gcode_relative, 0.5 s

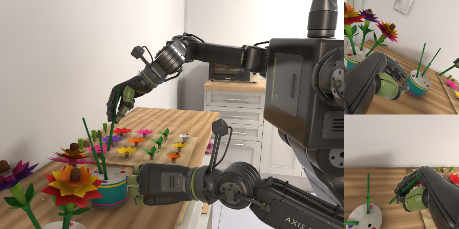R 534 -95 197, 33 29 -90, 72 -69 4, 0, tips 15 40 124, 24 54 125, 6 50 124, -10 42 59, -21 41 54. L 448 141 130, 30 -87 -40, -95 -25 -16, 11, tips 15 -34 124, 21 -60 125, 4 -60 125, -12 -60 122, -28 -62 109. Base. Camera 442 786 419, -7 -97 -23, -100 7 1

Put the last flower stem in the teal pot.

T1 G91 G1 X-38.3 Y63.2 Z-18.5 A1.5 B-2.2 C-2.5 S0.0
T1 M100 (thumb) -0.9 -0.3 -0.3
T1 M100 (ring) 0.1 -0.2 1.2
T2 G91 G1 X-0.1 Y0.9 Z-0.1 A0.0 B0.0 C0.0 S10.9
